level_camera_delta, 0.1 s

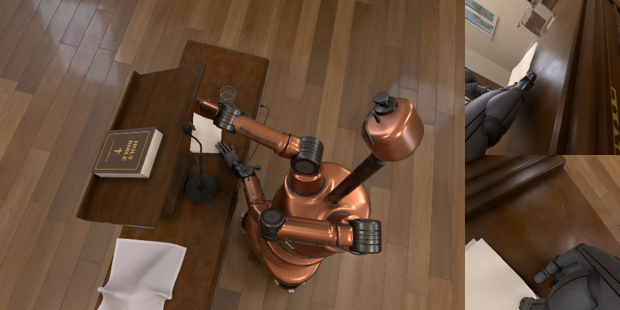R -78 1675 799, 61 77 -19, -78 63 1, 13, tips 12 21 105, 13 57 105, 5 37 62, -8 34 56. L 103 1741 680, -21 96 20, 47 28 -84, 25, tips 47 -87 62, 23 -122 80, 4 -129 86, -15 -121 81. Camera 2467, 7 93 37, 100 -7 0

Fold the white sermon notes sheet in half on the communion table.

R497500501500500502499t500500500i500500501m500500500r500500499 L502507499496503500485t499500500i500500500m504523518r500500500
